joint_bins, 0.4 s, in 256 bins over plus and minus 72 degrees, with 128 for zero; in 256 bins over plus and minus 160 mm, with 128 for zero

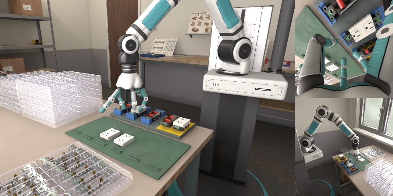R joints 43 27 109 0 45 -124, 429 -338 818, -1 1 -100, 15 99 1, 57, tips 0 -37 146, 118 -38 124, 21 29 146, -22 30 146, -119 -38 123. Torso joints 573. Base. Camera 1071 61 1103, -85 -43 -30, -45 89 0

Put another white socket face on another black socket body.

116 145 100 127 138 142 92 128 128 128 128 128 128 128 128 128 128 128 128 128 128 128 128 128 128 128
